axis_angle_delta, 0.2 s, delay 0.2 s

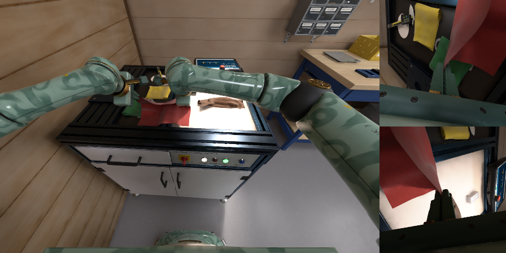R 613 22 1004, 65 0 -76, 76 -2 65, 2. L 613 229 1004, 65 -1 -76, -76 1 -65, 2. Base. Head 0 49. Camera 163 0 1326, 66 0 -75, 0 -100 0

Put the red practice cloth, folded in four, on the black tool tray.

right position: -2.0 0.0 -1.3; rotation: -0.01 0.74 0.67 1.2; gripper: 0.4
left position: -2.0 -0.1 -1.4; rotation: 0.01 0.74 0.68 1.2; gripper: 0.0
base: 0.0 0.0 0.0
head: 0.1 0.0
